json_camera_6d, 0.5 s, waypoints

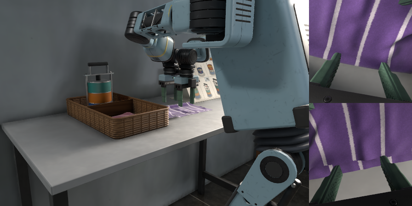R 147 -3 1145, 2 97 24, 78 -16 60, 66. L 77 -20 1223, 0 98 21, -78 13 -61, 66. Base. Camera 304, 0 -98 -22
{"right": {"position": [0.147, -0.003, 1.145], "rotation": [-0.625, -0.173, 0.761, 0.781, -0.161, 0.604], "gripper": 0.066}, "left": {"position": [0.077, -0.020, 1.223], "rotation": [0.621, 0.167, -0.766, -0.784, 0.128, -0.608], "gripper": 0.066}, "base": [0.000, 0.000, 0.000]}

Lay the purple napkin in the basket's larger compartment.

{"right": {"position": [0.147, 0.035, 1.155], "rotation": [-0.601, -0.177, 0.780, 0.799, -0.155, 0.580], "gripper": 0.066}, "left": {"position": [0.083, 0.016, 1.239], "rotation": [0.603, 0.174, -0.778, -0.798, 0.130, -0.589], "gripper": 0.066}, "base": [0.000, 0.000, 0.000]}
